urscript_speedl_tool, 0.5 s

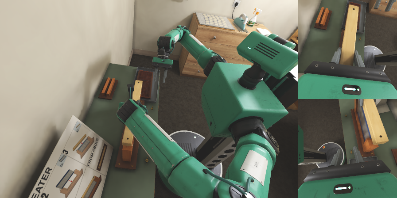R 131 557 654, -5 75 -66, -100 0 9, 39. L -2 577 455, 6 73 68, 100 0 -8, 40. Base. Camera 786, 9 74 67, 99 -12 0

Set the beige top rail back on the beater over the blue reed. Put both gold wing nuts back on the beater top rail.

speedl(in_tool([0.001, 0.000, 0.000, 0.00, 0.00, 0.00]), a=5) # right
rq_move(165) # right
speedl(in_tool([-0.009, 0.002, 0.011, 0.00, 0.00, -0.03]), a=5) # left
rq_move(186) # left
set_base([0.000, 0.000, 0.000])
